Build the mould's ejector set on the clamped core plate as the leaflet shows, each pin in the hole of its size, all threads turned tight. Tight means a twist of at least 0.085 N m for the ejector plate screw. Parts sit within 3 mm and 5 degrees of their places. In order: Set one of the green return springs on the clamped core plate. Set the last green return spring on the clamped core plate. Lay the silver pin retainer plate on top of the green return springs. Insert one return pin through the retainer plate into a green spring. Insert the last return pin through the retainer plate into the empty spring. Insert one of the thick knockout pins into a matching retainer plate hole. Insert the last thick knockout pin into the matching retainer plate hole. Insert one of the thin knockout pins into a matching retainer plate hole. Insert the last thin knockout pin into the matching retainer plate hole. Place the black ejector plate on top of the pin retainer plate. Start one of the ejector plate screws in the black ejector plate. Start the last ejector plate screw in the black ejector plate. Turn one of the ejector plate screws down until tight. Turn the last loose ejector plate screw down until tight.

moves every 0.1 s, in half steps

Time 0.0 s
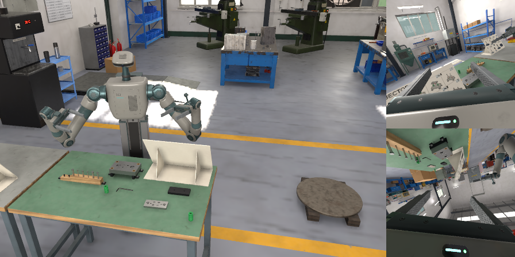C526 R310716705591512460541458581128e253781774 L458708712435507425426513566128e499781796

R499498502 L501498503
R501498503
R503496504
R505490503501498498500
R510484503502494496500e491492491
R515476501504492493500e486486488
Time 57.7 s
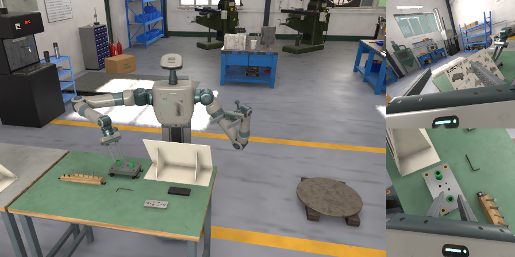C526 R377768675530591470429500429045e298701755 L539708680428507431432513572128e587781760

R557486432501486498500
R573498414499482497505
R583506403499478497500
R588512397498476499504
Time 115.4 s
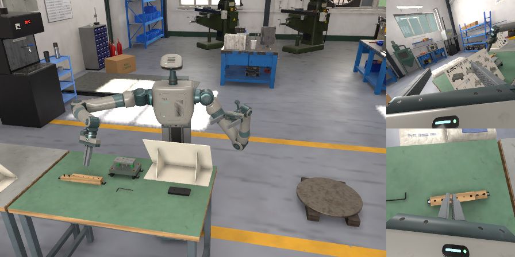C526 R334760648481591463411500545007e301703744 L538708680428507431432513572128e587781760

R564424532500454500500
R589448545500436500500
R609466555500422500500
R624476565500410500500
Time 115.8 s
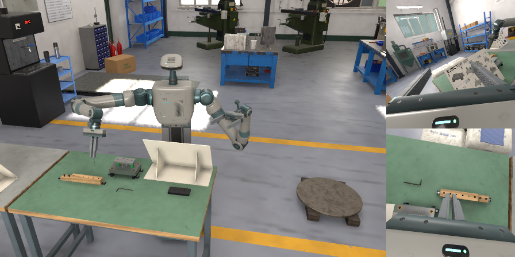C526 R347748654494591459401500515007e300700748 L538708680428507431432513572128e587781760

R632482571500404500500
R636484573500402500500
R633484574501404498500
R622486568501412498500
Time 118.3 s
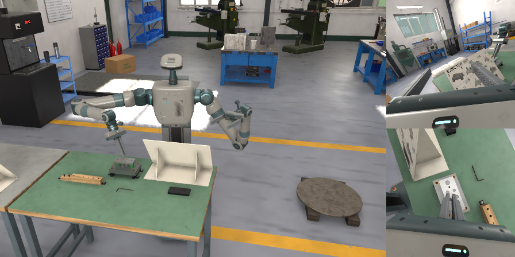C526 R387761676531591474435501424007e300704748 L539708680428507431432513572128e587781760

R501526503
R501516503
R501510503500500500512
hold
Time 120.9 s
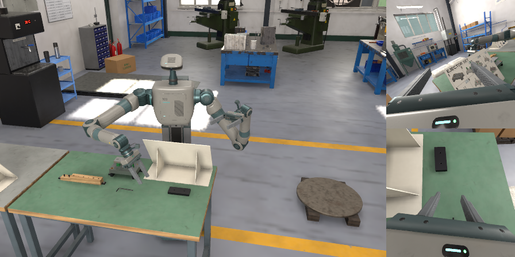C526 R429772624547586482462502407065e337720696 L539708680428507430432513572128e587781760

R643520492496482494500
R642520493496484494506
R641520495496484494500
R640520494496484494505
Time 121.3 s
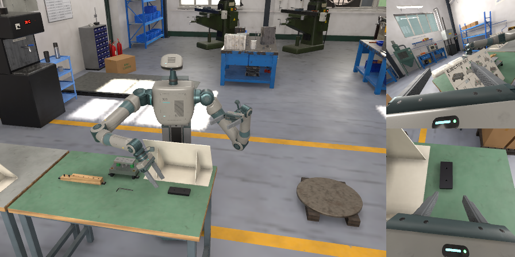C526 R453775622552584486471501404077e353724686 L539708680428507431432513572128e587781760

R635518494496484494500
R623516495496484494500e597516464
R598512498496488496500
R568506498497492496500
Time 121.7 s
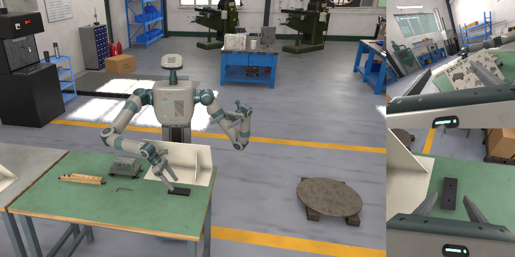C526 R473779621555583490480501402082e368727680 L539708680428507431432513572128e587781760

R536502500
R515500501499498497503
hold
hold
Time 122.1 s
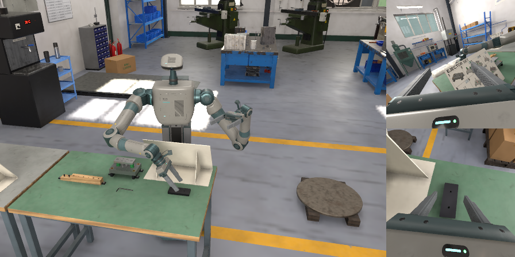C526 R478779621557582490482501402085e372727679 L539708680428507431432513572128e587781760

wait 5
R496498503
hold
R496498503
hold
hold
R496488503
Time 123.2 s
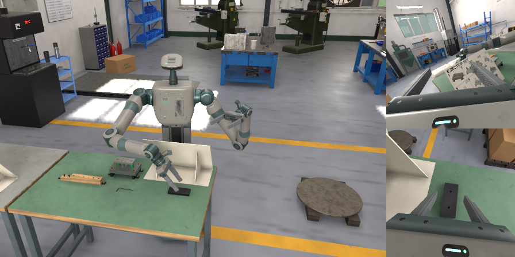C526 R478779621557582490482500402085e372727679 L539708680428507431432513572128e587781760

R496478503
R497470501
R499468502
R499476502
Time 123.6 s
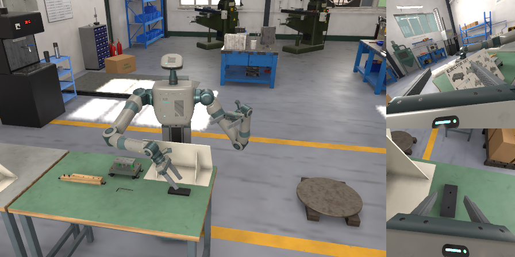C526 R478775621557582490482500402085e371726679 L539708680428507431432513572128e587781760

hold
hold
hold
hold
B501496500
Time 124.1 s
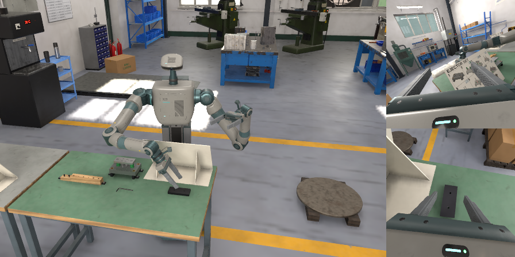C526 R478774621557582490482500402085e371725679 L539708680428507431432513572128e587781760

B503484499
R495498502 B506469498
B508460497
B508461497
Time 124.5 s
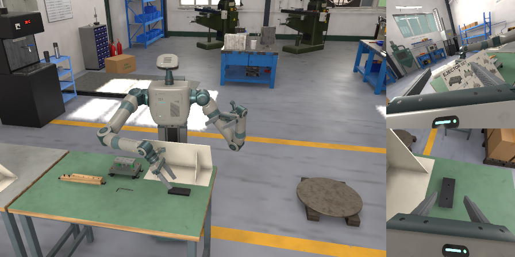C526 R469774620556582490482500402085e359725677 L530708678428507431432512572128e575781757

B506471498
R511496505499500502500 B503487500
R515496505
hold
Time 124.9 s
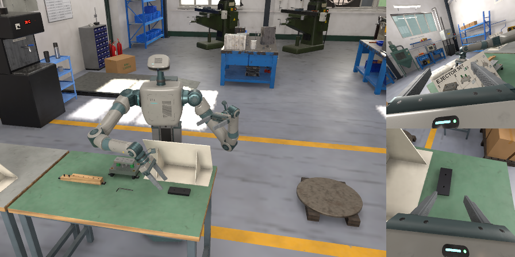C526 R457774618557582489481500402085e351725676 L518708676428507431432513572128e567781756

hold
hold
hold
hold
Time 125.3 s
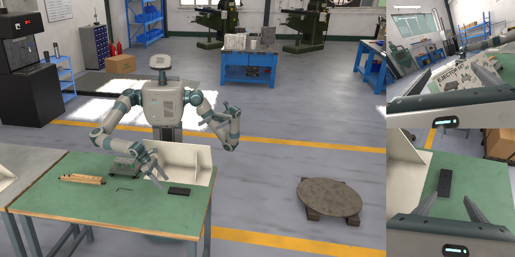C526 R457774618556582489481500402085e351725676 L519708676428507431432513572128e568781755

hold
hold
hold
hold
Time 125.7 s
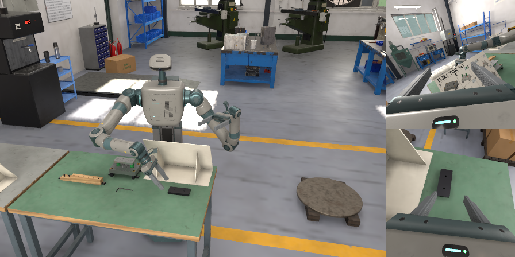C526 R458774618556582489481500402085e352725676 L519708676428507431432513572128e567781756

hold
R507500504501500503500
R521504506502500505500
R546510510501500512500
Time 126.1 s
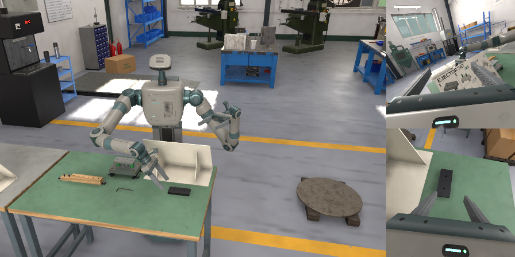C526 R459774618555583490481500402085e353724675 L519708676428507431432513572128e567781756

R569516515503498517497
R583520517503498520500
R588520517503500521482
R570518517502500519500
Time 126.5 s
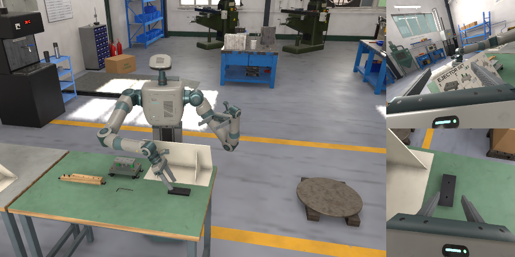C526 R471778620547588492482501402066e367722671 L519708676428507431432513572128e568781756

R550512512500500513500
R525504508501500507500
hold
R503498504
